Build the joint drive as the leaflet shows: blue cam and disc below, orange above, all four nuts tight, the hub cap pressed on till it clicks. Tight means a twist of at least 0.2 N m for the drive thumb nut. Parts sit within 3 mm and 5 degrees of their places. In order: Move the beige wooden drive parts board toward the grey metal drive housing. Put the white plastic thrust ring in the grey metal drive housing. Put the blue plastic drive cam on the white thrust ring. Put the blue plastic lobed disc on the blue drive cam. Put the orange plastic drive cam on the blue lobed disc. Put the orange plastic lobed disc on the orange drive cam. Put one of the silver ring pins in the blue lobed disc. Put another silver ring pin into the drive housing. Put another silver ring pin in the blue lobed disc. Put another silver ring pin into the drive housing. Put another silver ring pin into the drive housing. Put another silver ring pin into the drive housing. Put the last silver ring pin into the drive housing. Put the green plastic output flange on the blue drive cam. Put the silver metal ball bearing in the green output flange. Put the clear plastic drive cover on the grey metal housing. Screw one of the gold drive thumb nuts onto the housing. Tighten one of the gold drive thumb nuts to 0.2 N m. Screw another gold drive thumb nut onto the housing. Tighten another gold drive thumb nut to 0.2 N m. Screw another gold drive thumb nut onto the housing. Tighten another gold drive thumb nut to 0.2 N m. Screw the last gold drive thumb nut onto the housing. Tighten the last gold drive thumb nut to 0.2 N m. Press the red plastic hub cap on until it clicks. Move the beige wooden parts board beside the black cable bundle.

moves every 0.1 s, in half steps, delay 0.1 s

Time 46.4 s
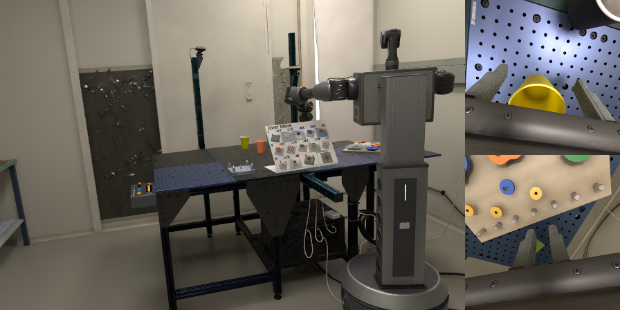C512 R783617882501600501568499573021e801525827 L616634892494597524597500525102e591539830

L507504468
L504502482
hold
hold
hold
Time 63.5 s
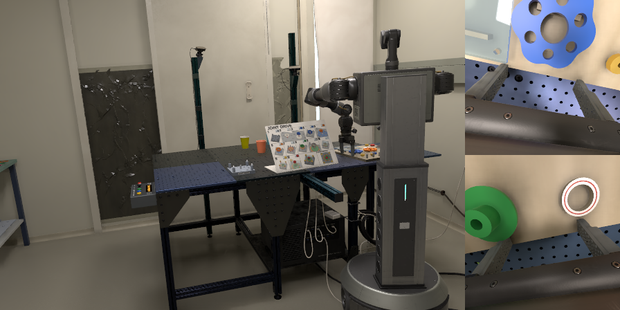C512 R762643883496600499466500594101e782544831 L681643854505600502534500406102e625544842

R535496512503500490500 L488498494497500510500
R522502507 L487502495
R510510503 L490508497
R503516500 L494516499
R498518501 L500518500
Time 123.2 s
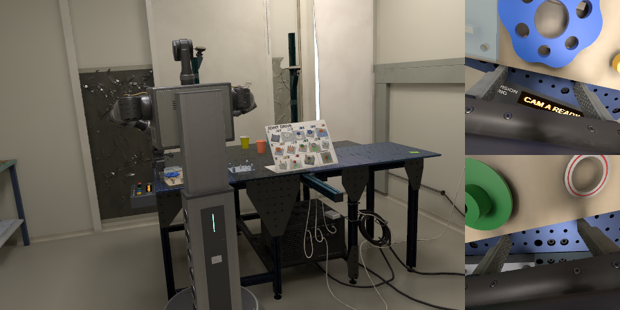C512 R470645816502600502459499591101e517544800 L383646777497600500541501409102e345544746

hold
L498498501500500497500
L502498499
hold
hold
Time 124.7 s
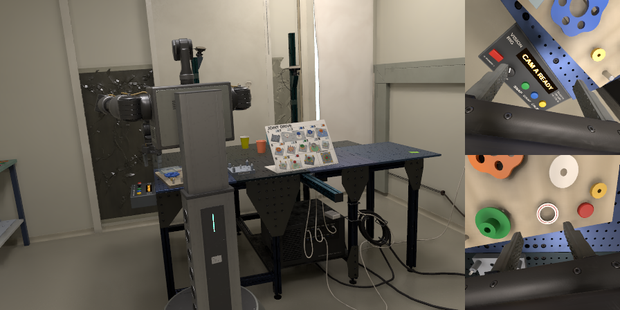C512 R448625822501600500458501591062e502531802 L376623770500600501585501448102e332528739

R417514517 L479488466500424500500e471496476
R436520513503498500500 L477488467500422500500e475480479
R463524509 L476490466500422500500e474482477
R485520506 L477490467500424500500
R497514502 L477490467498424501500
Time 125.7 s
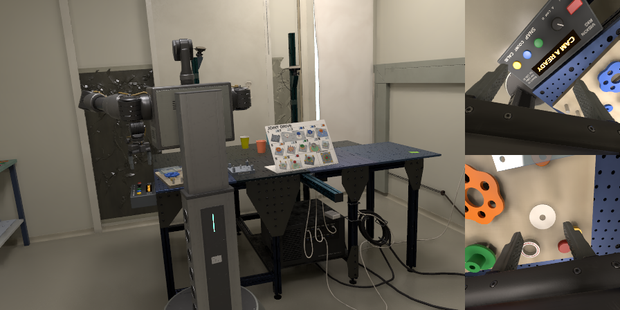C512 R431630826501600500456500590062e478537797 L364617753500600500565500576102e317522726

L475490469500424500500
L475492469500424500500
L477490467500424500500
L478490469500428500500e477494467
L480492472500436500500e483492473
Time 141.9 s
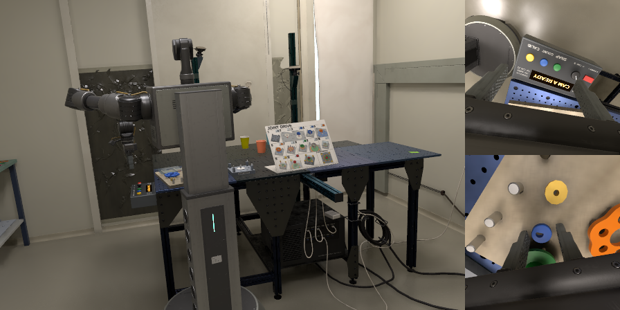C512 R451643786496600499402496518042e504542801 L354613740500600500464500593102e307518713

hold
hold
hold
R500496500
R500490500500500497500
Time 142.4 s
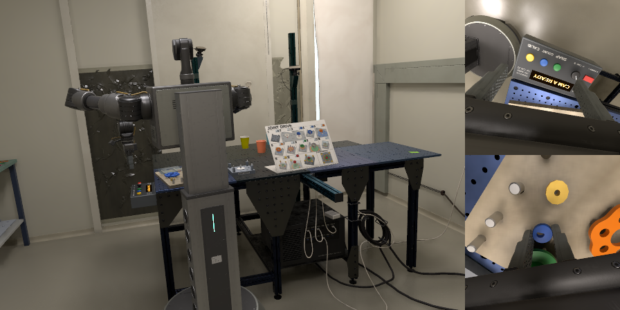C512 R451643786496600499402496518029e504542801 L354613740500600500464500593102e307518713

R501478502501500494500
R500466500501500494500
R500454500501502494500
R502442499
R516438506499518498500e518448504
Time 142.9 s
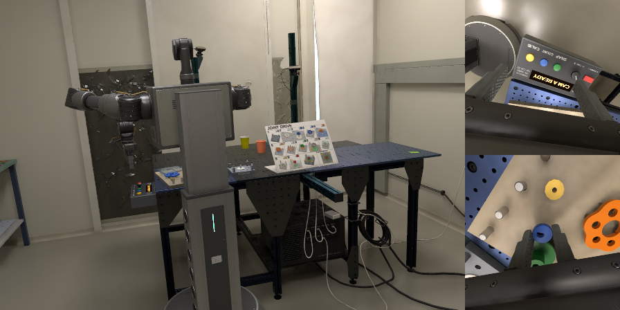C512 R451635786500600500402500519029e502537801 L354613740500600500464500593102e307518713

R538446512499544498500
R559462517500570500500
R572480522500588500500
R580494527500598500500
R583500527499602498500e591500490
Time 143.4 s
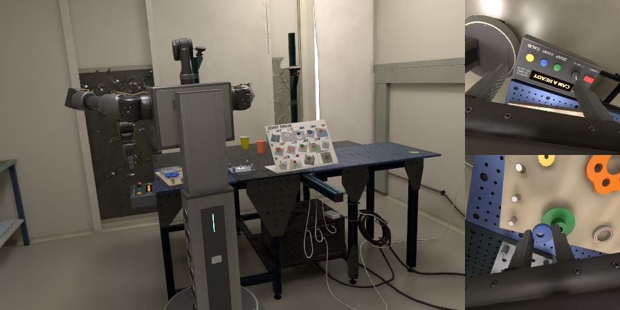C512 R464624790500600500426500568029e515528801 L354613740500600500464500593102e307518713

R585500526499604498500e589500484
R585500526500606500500e590502478 Le500502500
R585500526500604500500e588504475 Le500500500
R586500528502604499500e585502471
R580502527500600497500e575504471
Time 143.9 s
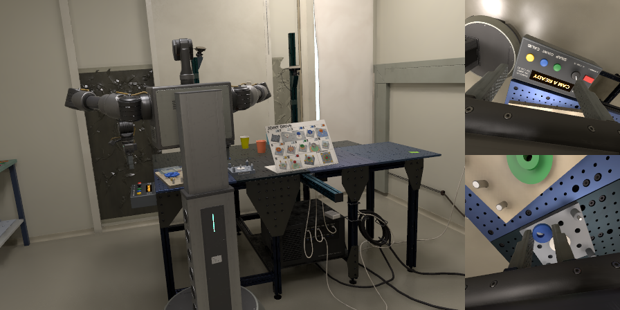C512 R487624797500600500512500599029e539529796 L354613740500600500464500593102e307518713

R573510524499592498500e566510473
R560522519500576500500e552512473
R545536515500558500500e533522481
R527542508502534499500e516522491
R512532504502514499500e505520497
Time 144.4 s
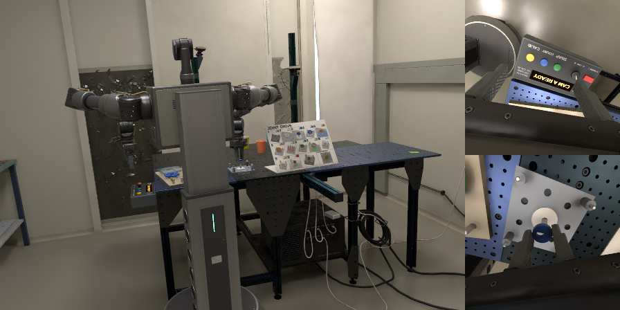C512 R503630802500600499573500568029e554532789 L354613740500600500464500593102e307518713

R503520500e500512500
hold
hold
hold
hold
R500502500
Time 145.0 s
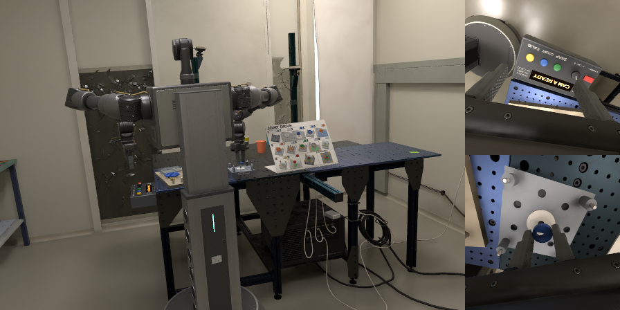C512 R504634802501600500575500566029e554535789 L354613740500600500464500593102e307518713

R499504498498502501500
R499508498
R502510499
R502512499
R500510500
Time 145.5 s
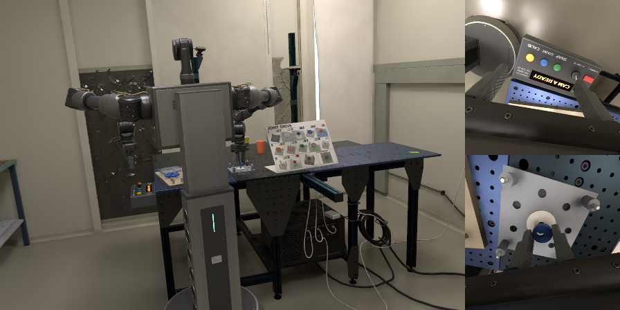C512 R504635802500600499576500566029e554536789 L354613740500600500464500593102e307518713

R500512500
R500516500
R501500502
hold
R498498501
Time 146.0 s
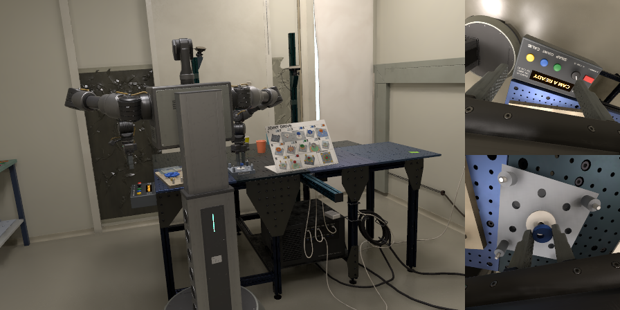C512 R504636802500600500576500566029e554536789 L354614740500600500464500593102e307518713

R499500498
hold
hold
hold
R500504500
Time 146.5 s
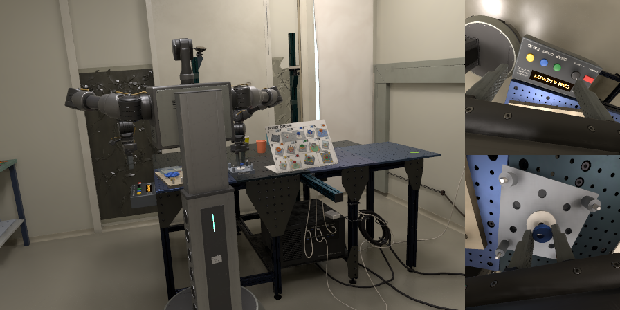C512 R504636802500600499576500566029e554536789 L354613740500600500464500593102e307518713

R500508500
R499512498
R499512498
R499510498500500500500
R500512497
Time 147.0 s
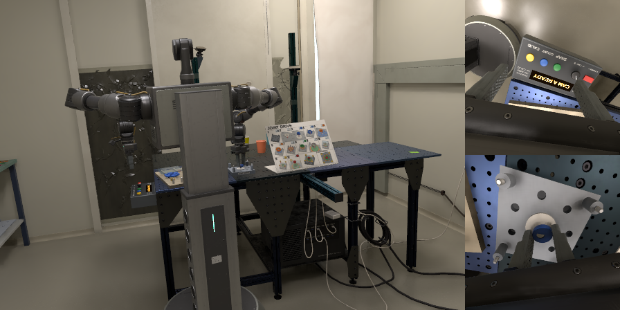C512 R504638802500600500576500565029e554537789 L354613740500600500464500593102e307518713

R500516497
R500516497
R500512497
hold
hold
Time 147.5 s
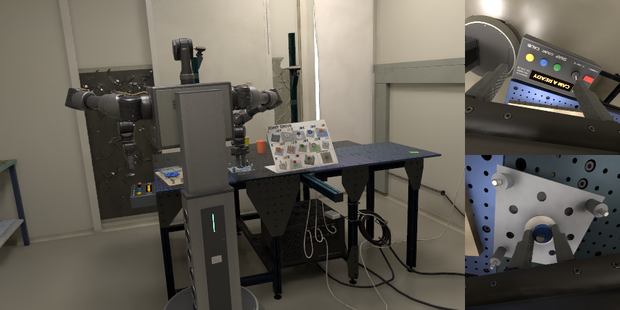C512 R504640802500600500576500565029e554539789 L354613740500600500464500593102e307518713

R500500497500500500540
R500500497500500500540
R500500497500500500540
R499498498500500500540
R500498500500500500540
R498500501500500500537
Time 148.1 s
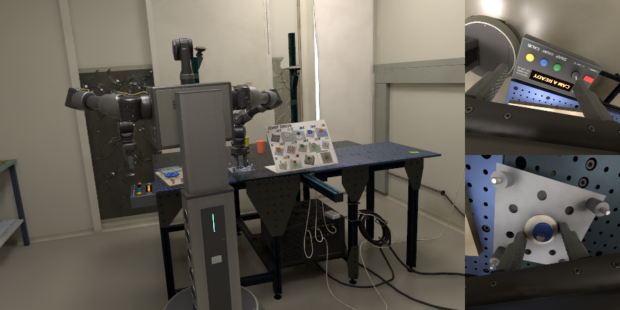C512 R504640802500600500576500565060e554539789 L354613740500600500464500593102e307518713

R500500500
hold
hold
hold
hold
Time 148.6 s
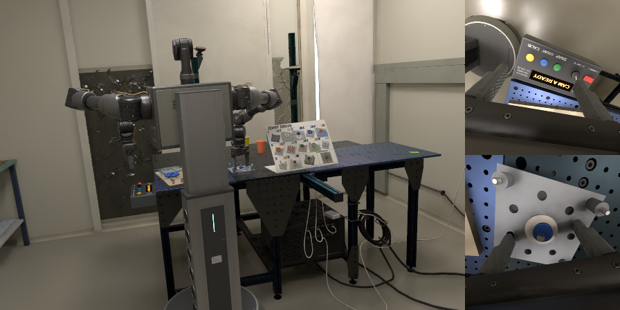C512 R504640802500600500576500565097e554539789 L354613740500600500464500593102e307518713

R500488500
R500470500
R489444498500490500500
R472424495500476500500
R440432491500452500500e455456527
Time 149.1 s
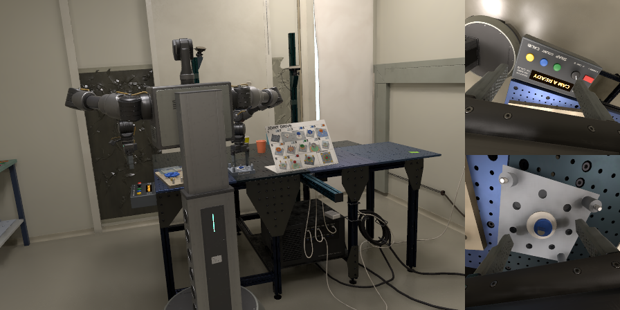C512 R503634802500600500574500567097e554536789 L354613740500600500464500593102e307518713

R404462485499426498500
R382486483499408498500
R377498482500406500500
R376500480500404500500
R380500480500404500500e373490524
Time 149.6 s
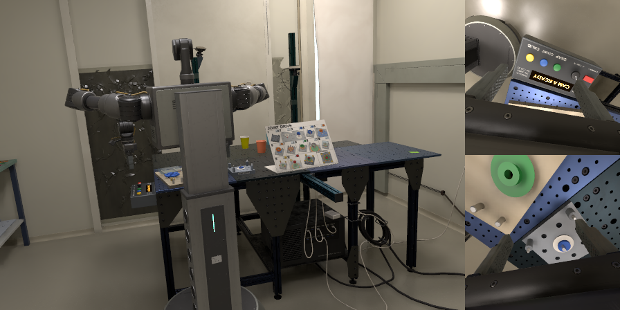C512 R479625799500600500517500598097e533530798 L354614740500600500464500593102e307518713

R380500480500404500500
R378500481500404500500
R376500480498404501500
R378500481500404503500
R378498481501404502500e376488477
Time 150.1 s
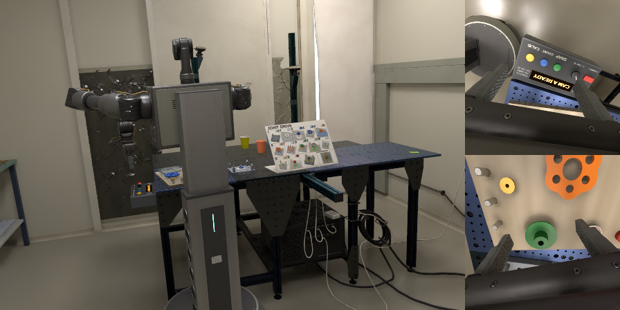C512 R447625794501600499435501576097e500529802 L354613740500600500464500593102e307518713

R378498481501404502500e375480469
R378498481501404502500
R382500483500406500500
R395504484500416500500
R412508486501428502500
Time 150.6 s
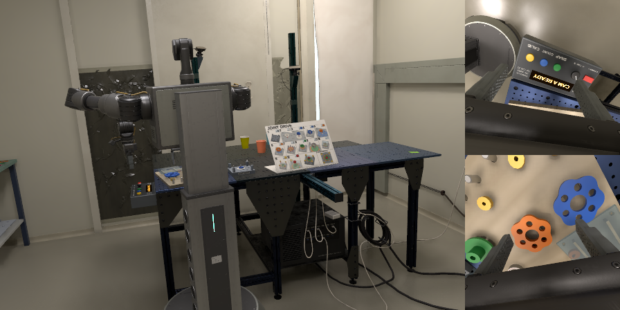C512 R415625790501600500400501499097e467526793 L354613740500600500464500593102e307518713

R439514490501450502500
R465518495501470502500
R483514497500486503500
R496506501
hold
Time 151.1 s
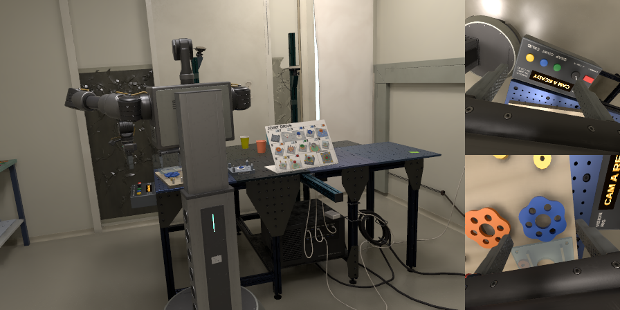C512 R400628787500600500409500459097e453527785 L354613740500600500464500593102e307518713

hold
hold
R502516499
R502534499502500499500
R500548500
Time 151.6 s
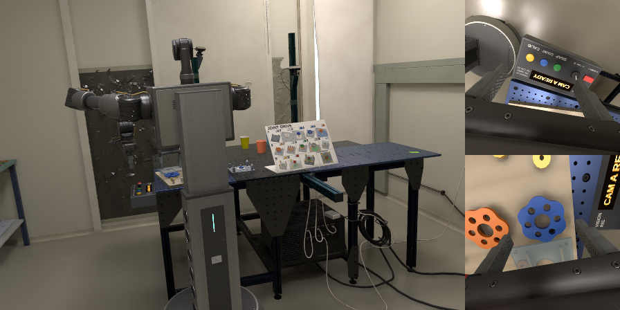C512 R400629788500600500409500459097e453528785 L354613740500600500464500593102e307518713

R500548503
R500540500
R500526500
R500512500
hold
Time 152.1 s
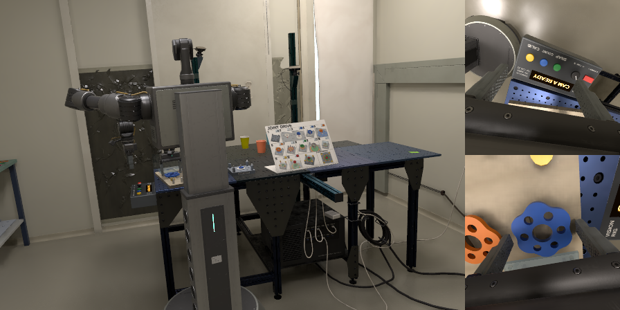C512 R400640788500600500409501459097e451537783 L354613740500600500464500593102e307518713

hold
R502500499500500500475
hold
hold
hold
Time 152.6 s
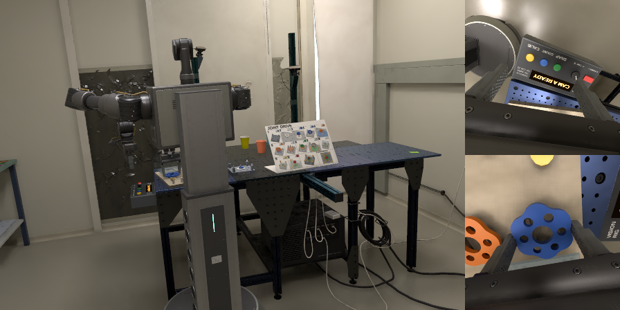C512 R400641788500600500409501459084e451537783 L354613740500600500464500593102e307518713

R501498502
R500492500
R500484500
R500470500498500501500
R501458502
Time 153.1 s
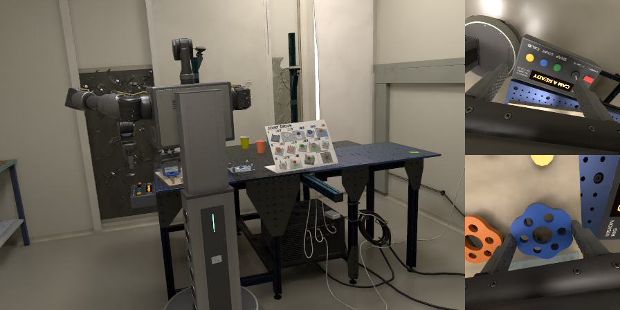C512 R400639788500600500409500459083e451536783 L354613740500600500464500593102e307518713

R508444501500502500500
R524440503e524444517
R552452507500502500500
R582470513500504500500
R606486515498506501500
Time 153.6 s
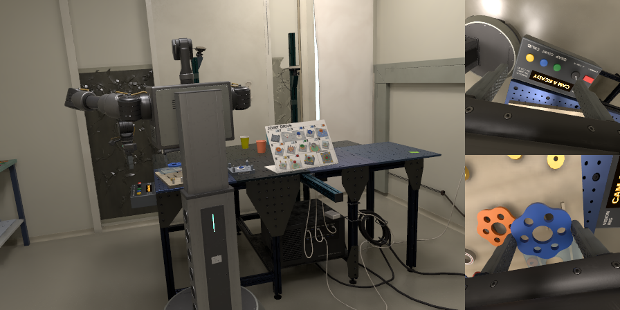C512 R407626789500600501408500460083e458525788 L354613740500600500464500593102e307518713

R622494519497506500500
R623500518499506498500
R625502517499508498500
R625500517500508500500e616488526
R626500519500506500500e615486517
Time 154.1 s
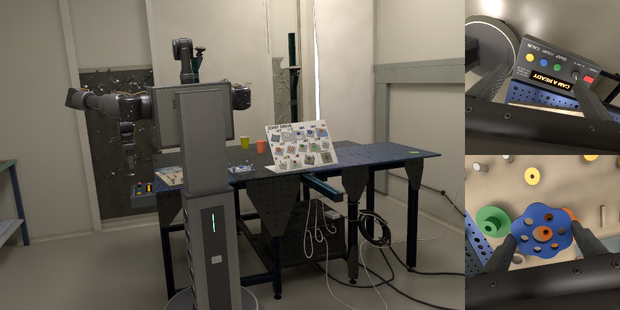C512 R439625793499600500406500467083e486521799 L354613740500600500464500593102e307518713

R627500520499506498500
R626500519499508498500e630512503
R626500519500508500500
R623500518500506500500
R625500517500506500500e635518473
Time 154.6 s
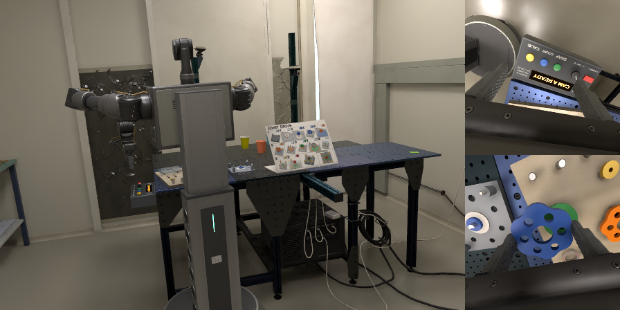C512 R472625798499600500404499472083e519521801 L354613740500600500464500593102e307518713

R625502517499508498500
R618512517499506498500
R600524517502506499500e593526461
R567542511e562542473
R535552505
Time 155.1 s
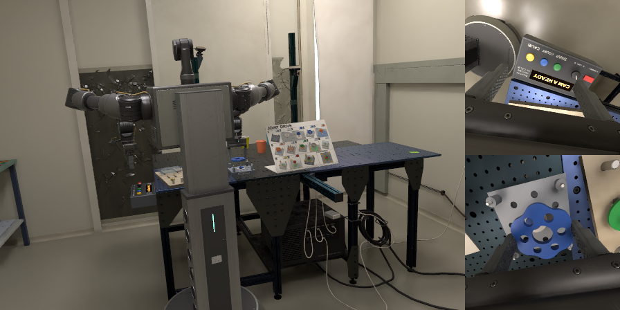C512 R501629801499600500402500478083e550526791 L354613740500600500464500593102e307518713

R511546502
R500532500
R497514500
hold
hold
